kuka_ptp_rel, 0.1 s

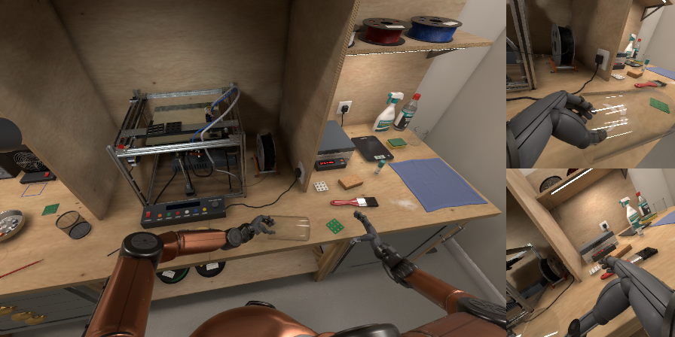R joints 91 87 42 70 48 52 -70, 418 -456 108, 57 82 -12, 82 -57 0, 81, tips 12 -31 89, 18 110 89, 3 111 91, -10 111 88. L joints 23 105 37 77 -42 -14 13, 492 -168 52, -17 -82 -55, -98 17 6, 29, tips 12 -19 104, 17 -60 105, 3 -60 105, -11 -60 102. Torso joints 231. Camera 60 -13 871, 69 -11 -72, -16 -99 0

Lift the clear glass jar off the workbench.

L: PTP_REL {A1 -1.28, A2 -1.68, A3 -0.84, A4 1.62, A5 2.13, A6 -1.22, A7 0.02}
L: GRIP(33.6)
